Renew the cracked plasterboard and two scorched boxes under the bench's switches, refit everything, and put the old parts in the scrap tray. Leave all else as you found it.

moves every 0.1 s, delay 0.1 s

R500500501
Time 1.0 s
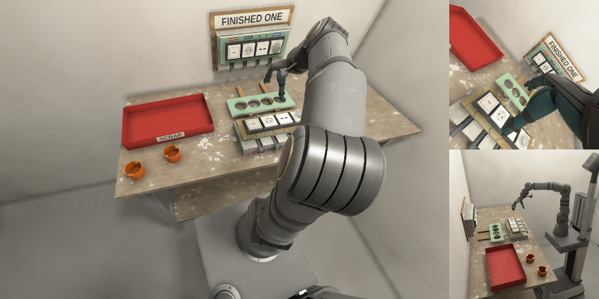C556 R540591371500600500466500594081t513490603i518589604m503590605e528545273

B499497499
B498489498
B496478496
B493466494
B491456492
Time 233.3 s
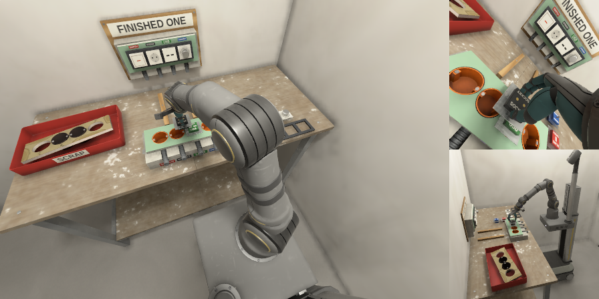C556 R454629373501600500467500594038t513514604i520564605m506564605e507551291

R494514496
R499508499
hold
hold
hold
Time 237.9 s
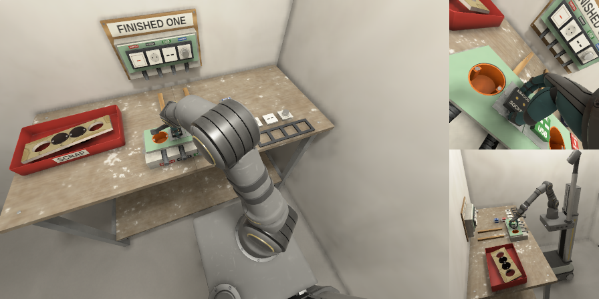C556 R449642371500600500467500594046t513509604i521567605m506568604e501554293

R538478523t500499500m500502501
R551489531
R555495534
R557499535
R556499535
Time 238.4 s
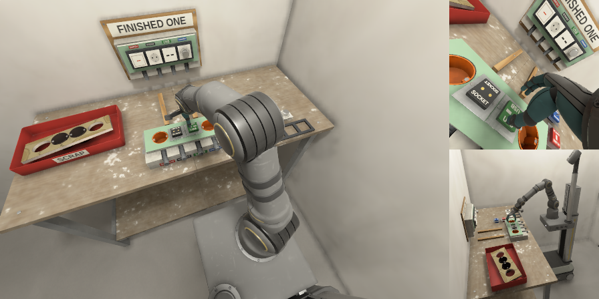C556 R464634379500600500467500594056t513505604i520573605m506573605e510552294

R557500535
R556500534
R557500534
R556500534
R556503534
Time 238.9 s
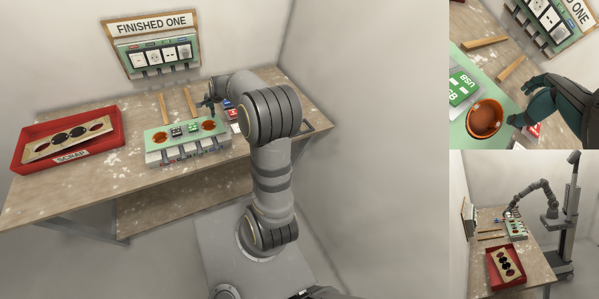C556 R487633394500600500467500594056t513505604i520573605m506573605e519553302

R554507534
R548517529
R538526523
R523531514
R511528507
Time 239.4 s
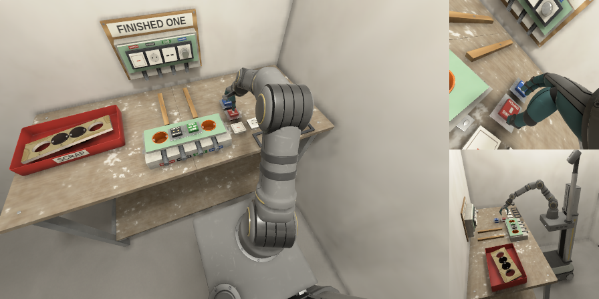C556 R507637406500600500467500594056t513505604i520573605m506573605e528559312

R503519502500501500500
hold
hold
hold
hold
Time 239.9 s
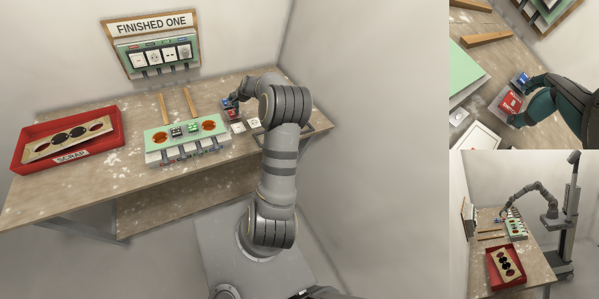C556 R511646409500600500467500595056t513505604i520573605m506573605e530562316

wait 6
R498507501500499500500
R497514502500498500500
R497518502
R499516501
R500510500
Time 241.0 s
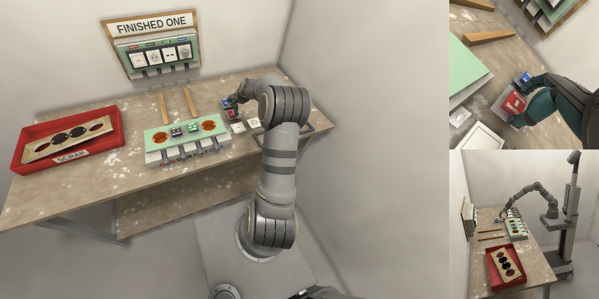C556 R510648409500600500466500594056t513505604i520573605m506573605e530564317

hold
hold
hold
Rt500505500i500496500m500497500
Rt500507500i500494500m500495500
Ri500494500m500495500
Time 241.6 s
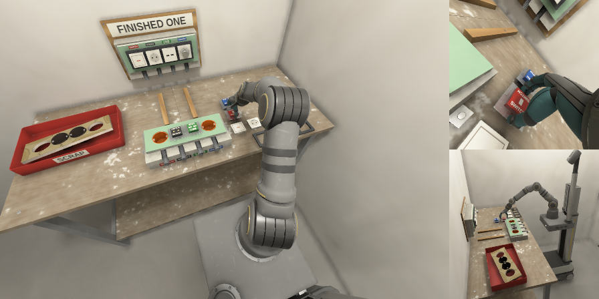C556 R510652409500600500466500594054t513506604i520573605m506572605e531565318

Rt500505500i500494500m500495500
Rt500504500i500495500m500495500
Rt500504500i500496500m500495500
Rt500506500i500498500m499497499
Rt501521496i499492499m499491497
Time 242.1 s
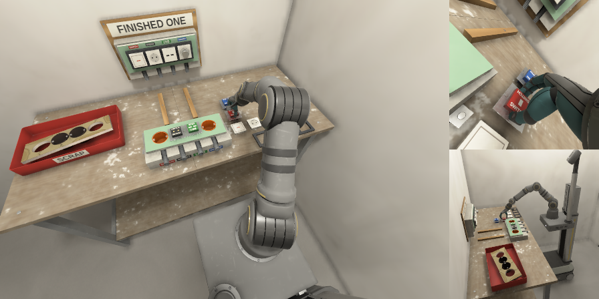C556 R510652409500600500466500594041t513511604i520565605m506565606e531565318

Rt503534490i499485497m499485495
Rt503537487i498482496m500483494
Rt503537487i498480496m500481494
Ri498480495
hold
Rt504537486
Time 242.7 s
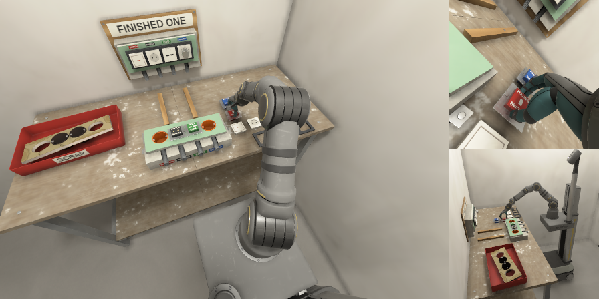C556 R510652409500600500466500594038t513514604i519565605m506565605e531565318

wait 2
R500483500
R497465499
R489448494
R477444487
R462452479
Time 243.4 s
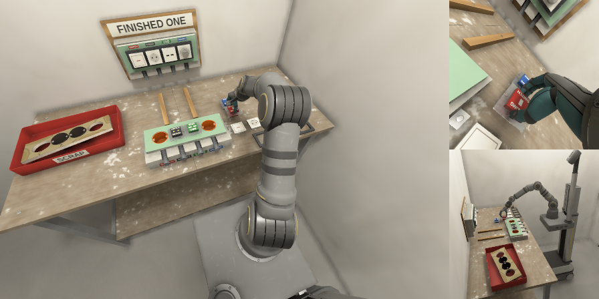C556 R509643408500600500466500594038t513514604i520564605m506565605e529561315

R451465472
R443480467
R440490465
R438496465
R438499465
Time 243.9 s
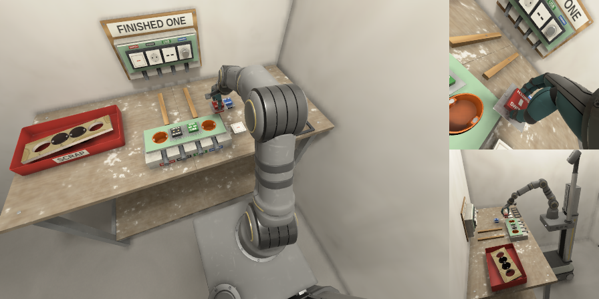C556 R490629397500600500466500594038t513514604i520564605m506565605e520553303

R438500465
R438500464
R438500464
R438500464
R439500465
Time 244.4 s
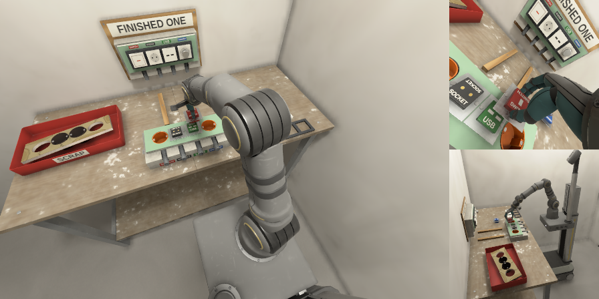C556 R466629384500600500466500594038t513514604i520564605m506565605e511552295

R439500466
R441501466
R445503469
R461510477
R477516487
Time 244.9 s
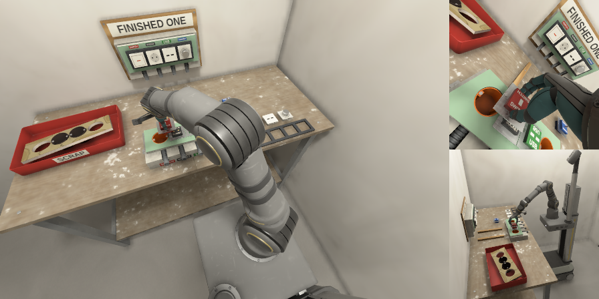C556 R438629368500600500466500594038t513514604i520564605m506565605e501554292

R492514495
hold
R501502500
R501500500500501500500
hold
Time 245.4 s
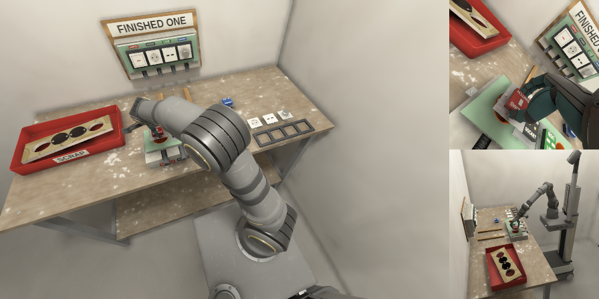C556 R432634364500600500466500594038t513514604i520564605m506565605e497556291

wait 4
R501499501
R502499501
hold
hold
hold
